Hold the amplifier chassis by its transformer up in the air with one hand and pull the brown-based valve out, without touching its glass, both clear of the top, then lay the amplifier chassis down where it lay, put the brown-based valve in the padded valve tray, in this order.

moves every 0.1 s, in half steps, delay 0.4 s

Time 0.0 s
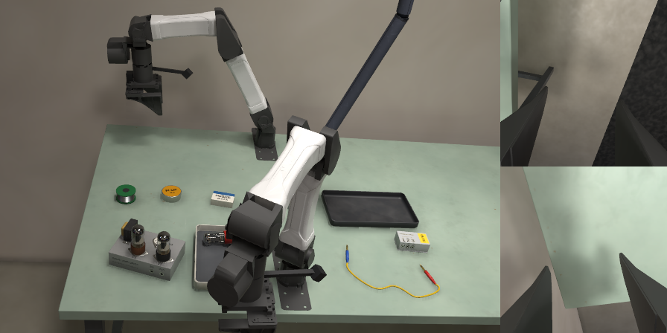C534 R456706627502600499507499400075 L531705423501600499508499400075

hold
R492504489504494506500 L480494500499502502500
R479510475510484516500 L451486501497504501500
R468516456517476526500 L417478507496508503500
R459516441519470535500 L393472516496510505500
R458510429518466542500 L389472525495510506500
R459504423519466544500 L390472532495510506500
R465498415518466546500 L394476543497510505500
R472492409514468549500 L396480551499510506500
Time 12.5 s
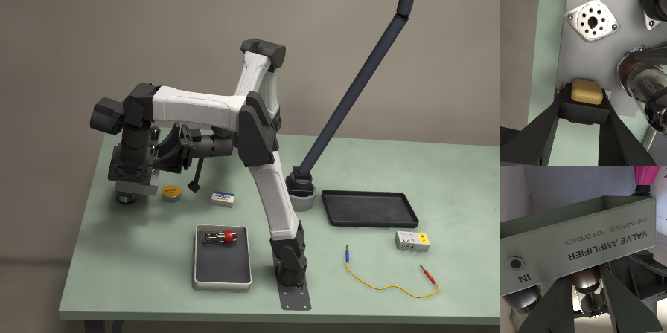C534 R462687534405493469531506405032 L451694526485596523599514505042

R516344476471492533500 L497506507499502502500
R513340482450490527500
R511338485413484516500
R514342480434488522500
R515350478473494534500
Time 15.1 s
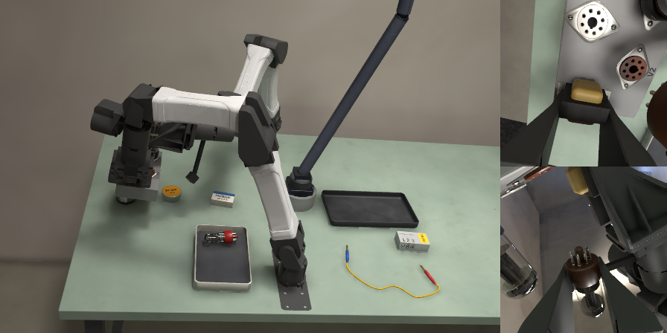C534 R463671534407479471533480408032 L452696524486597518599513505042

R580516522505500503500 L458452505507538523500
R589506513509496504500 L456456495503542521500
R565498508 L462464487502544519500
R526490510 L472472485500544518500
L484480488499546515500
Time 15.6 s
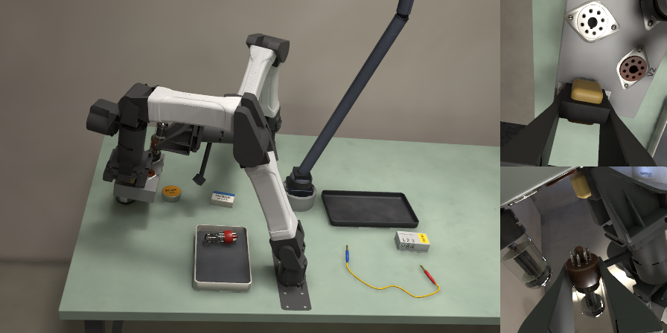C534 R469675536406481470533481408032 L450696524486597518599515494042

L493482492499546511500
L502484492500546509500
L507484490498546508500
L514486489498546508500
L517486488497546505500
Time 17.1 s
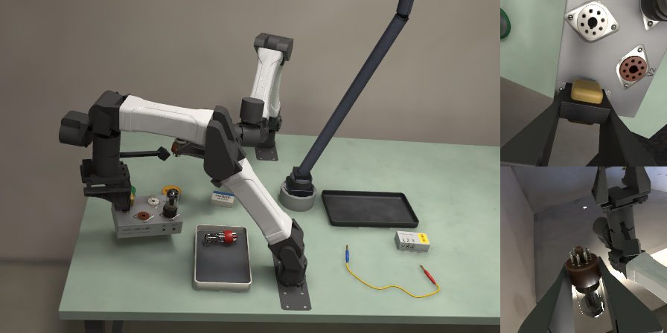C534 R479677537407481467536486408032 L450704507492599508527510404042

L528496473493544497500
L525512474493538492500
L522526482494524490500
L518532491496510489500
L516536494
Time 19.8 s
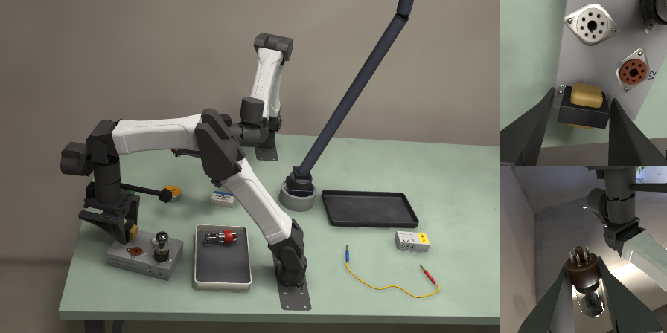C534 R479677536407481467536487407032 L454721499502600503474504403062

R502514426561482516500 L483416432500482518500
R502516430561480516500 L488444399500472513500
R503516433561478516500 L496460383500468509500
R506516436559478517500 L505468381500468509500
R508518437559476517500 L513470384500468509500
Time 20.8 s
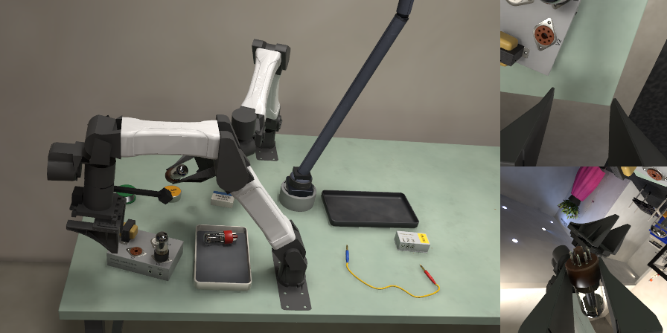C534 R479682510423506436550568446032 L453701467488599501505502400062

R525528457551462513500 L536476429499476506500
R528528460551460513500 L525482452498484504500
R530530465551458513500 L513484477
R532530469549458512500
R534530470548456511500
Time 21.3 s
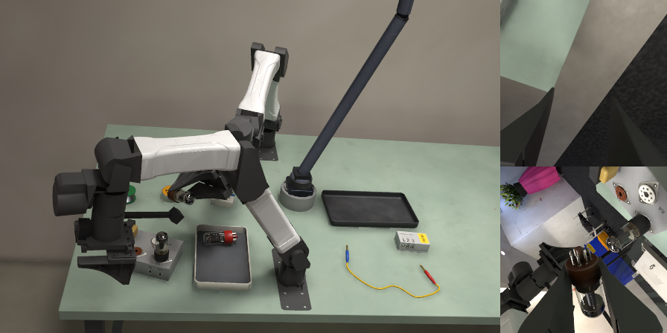C534 R483688499439529426547588496032 L462696442484599496530501405062

R534532474546456511500
R534536479547454509500
R537538482547454509500
R539536488546452506500
R542540495542450504500
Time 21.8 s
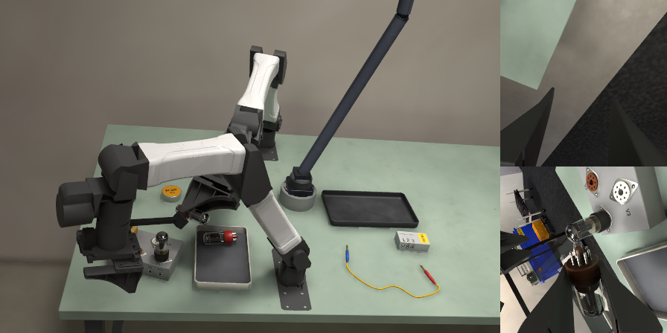C534 R489695492462556426530583547032 L464696438484599495535501406062

R550544502539448501500
R548546505536452499500
R538540505526462497500
R526530501517474497500
R518518500
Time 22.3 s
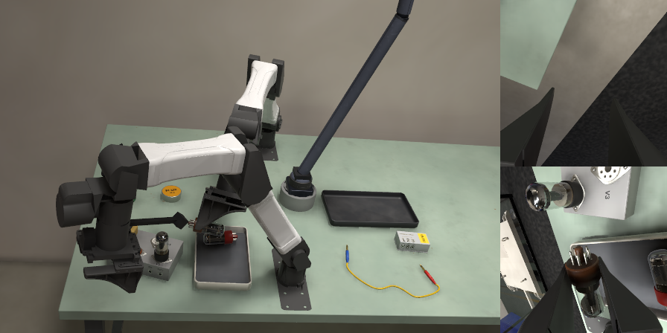C534 R498703490485580441500559580032 L464696438484599495535501406062

R506508496503494499500
R504506497
hold
R505518494504498497500
R506538487506498496500
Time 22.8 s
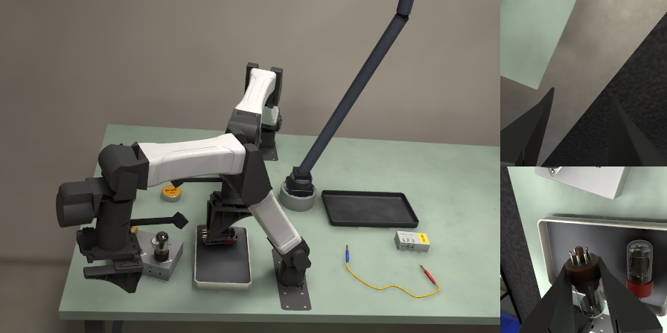C534 R505710491499588453482546587032 L464696438484599495535501406062

R508554484509500495500
R510560485510500494500
R512560488510500494500
R512558494507500494500
R510550498506500496500
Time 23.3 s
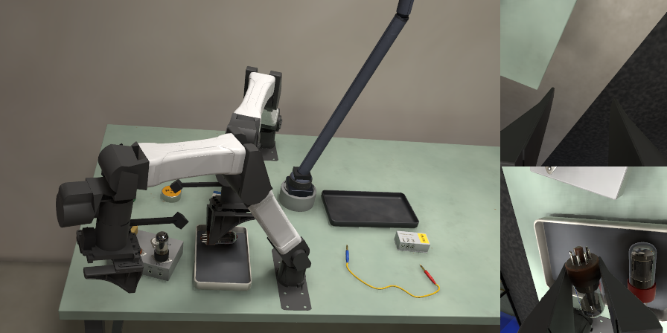C534 R505714490500589455482544588032 L464696438484599495535501406062

R509536500
R507518499501500498500
R506498496498498499500
R505488498497498501500
R507488499
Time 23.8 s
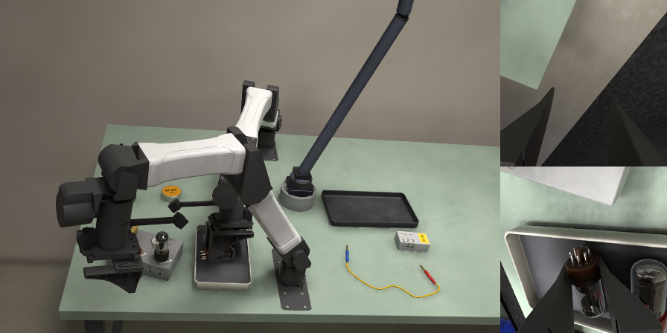C534 R506724488502592460483540590032 L464696438484599495535501406062

hold
hold
R507488499496498498511
hold
hold
hold
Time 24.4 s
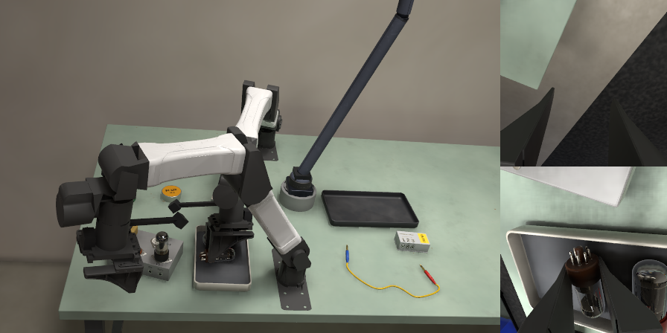C534 R506724488502591459483541590032 L464696438484599495535501406062

R505484504
R506470512
R508448515497498501504
R506426516495498502500
R496410514490500502510
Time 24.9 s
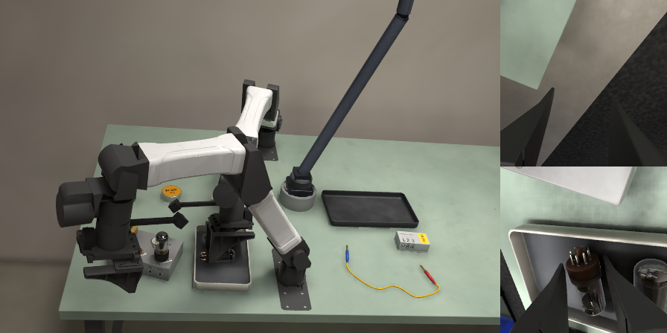C534 R506723488502591458483542589043 L464696438484599495535501406062

R489398508486498502500
R487400505486498502504
R483410503488500503500
R485432504490500502500
hold
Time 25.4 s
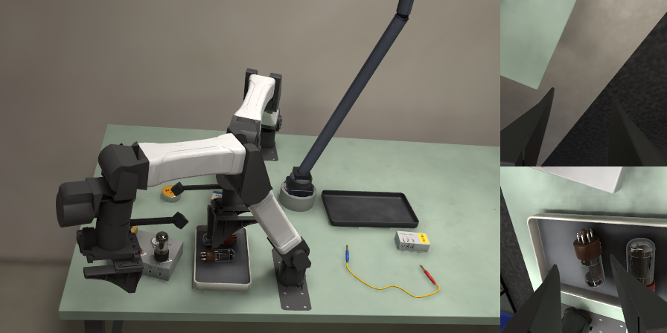C534 R505711491501589455483544588056 L464696438484599495535501406062

R495470502
hold
hold
hold
hold
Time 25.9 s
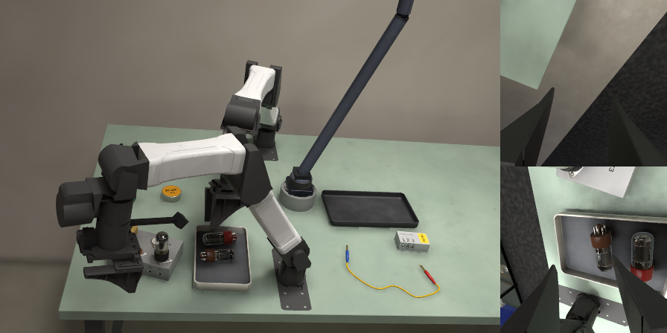C534 R503700491501587451482549585060 L464696438484599495535501406062

hold
hold
hold
hold
hold
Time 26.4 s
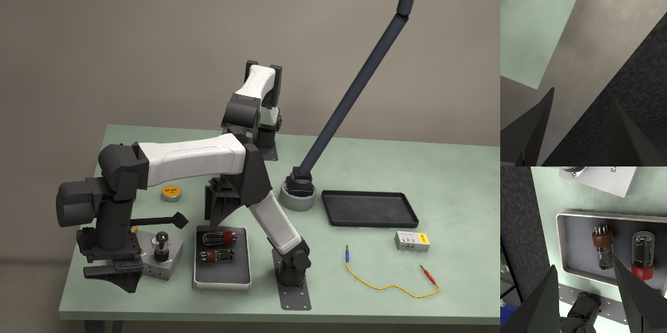C534 R503699491501587450482549585060 L464696438484599495535501406062

hold
hold
hold
hold
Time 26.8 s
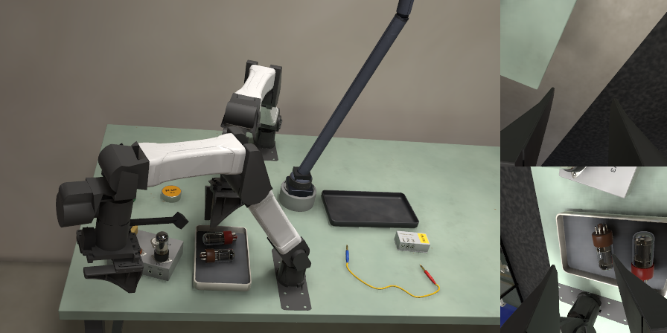C534 R503699491500587450482549585060 L464696438484599495535501406062

hold
hold
hold
hold
hold
hold
hold
hold
hold
hold
hold
hold
hold
hold
hold
hold
hold
hold
hold
hold
hold
hold
hold
hold
hold
hold
hold
hold
hold
hold
hold
hold
hold
hold
hold
hold
hold
hold
hold
hold
hold
hold
hold
hold
hold
hold
hold
hold
hold
hold
hold
hold
hold
hold
hold
hold
hold
hold
hold
hold
hold
hold
hold
hold
hold
hold
L500488500500500504500
R499486502
hold
L501490498498500504500
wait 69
done
